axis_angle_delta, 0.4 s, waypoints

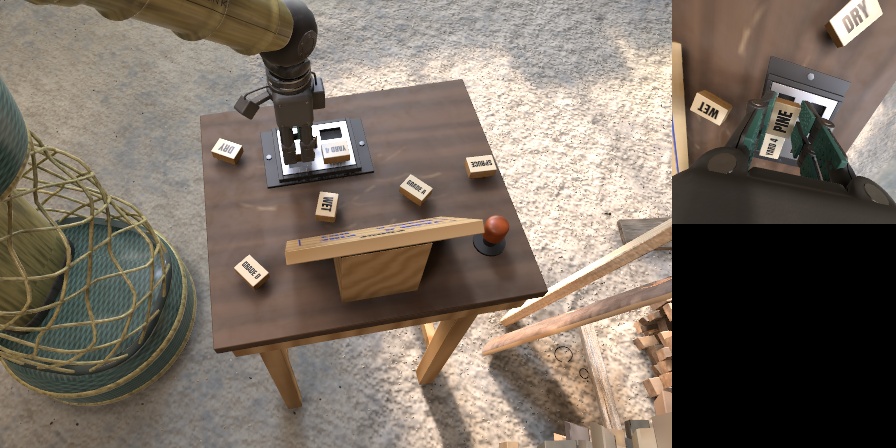R 672 100 63, 0 -1 -100, -34 94 -1, 31. Base. Camera 842 -423 753, -10 48 -87, 98 18 -1

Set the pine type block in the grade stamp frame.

position: -0.2 -0.1 -0.1; rotation: 0.39 -0.52 -0.76 0.2; gripper: 2.1
base: 0.0 0.0 0.0
